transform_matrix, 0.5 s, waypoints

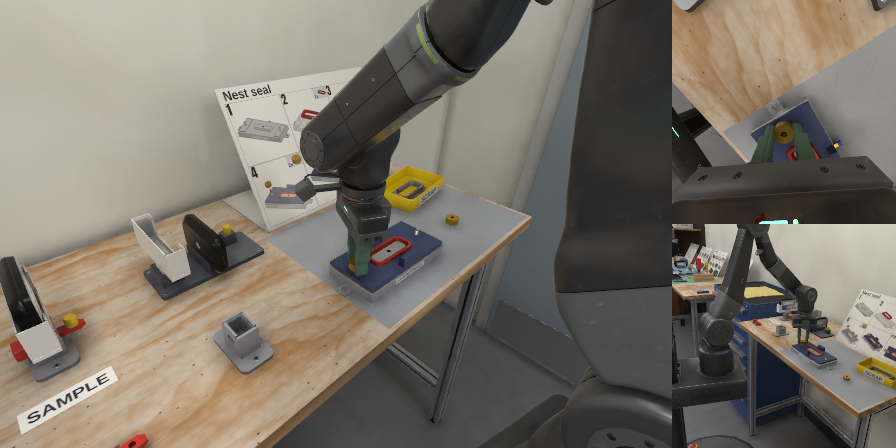R 461 33 48, 0 0 -100, 98 -22 0, 25. Base. Camera 42 321 440, 73 -43 -53, -49 -87 2
matrix: 0.215 0.977 -0.003 0.461 0.977 -0.215 0.000 0.033 -0.001 -0.003 -1.000 0.048; gripper: 0.025
base: 0.000 0.000 0.000

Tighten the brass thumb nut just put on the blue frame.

matrix: 0.985 0.174 -0.002 0.461 0.174 -0.985 0.002 0.034 -0.002 -0.002 -1.000 0.047; gripper: 0.000
